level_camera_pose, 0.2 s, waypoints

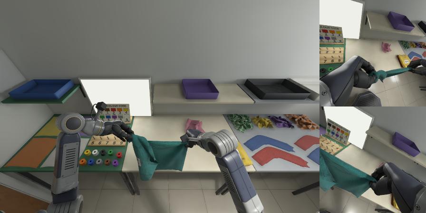R 132 516 316, -21 98 0, 0 0 100, 0, tips 17 47 121, 21 59 126, 4 55 124, -13 53 122, -28 54 109. L -131 448 316, 74 63 -25, 0 -37 -93, 0, tips 15 -47 121, 21 -61 126, 4 -59 124, -12 -54 122, -28 -57 109. Base. Head 0 40. Camera 1663, 0 64 77, 100 0 0
R533629329479598500500500600000t500500500i500500500m500500500r500500500l500500500 L467612329574563475500463407000t500500500i500500500m500500500r500500500l500500500 B500500500 E500500

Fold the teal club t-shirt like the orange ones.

R533631329477597500500500600000t502517492i499483494m500496498 L467613329567571477500469405000t503483491i499517494m500505498r500499500
